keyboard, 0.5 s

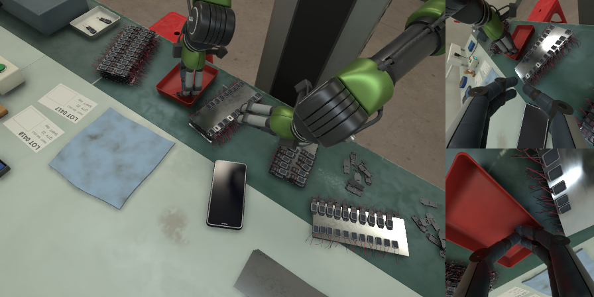R -44 595 567, -13 98 -11, 35 -6 -94, 0, tips 0 -8 145, 12 10 146, -12 8 146. L 97 500 397, -59 60 54, 74 67 7, 7, tips 0 13 146, 12 -11 146, -12 -12 146. Camera 621, 7 84 54, 100 -9 0

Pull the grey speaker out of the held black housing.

R> a1 r2 w2 k4 q9 j4 L> x1
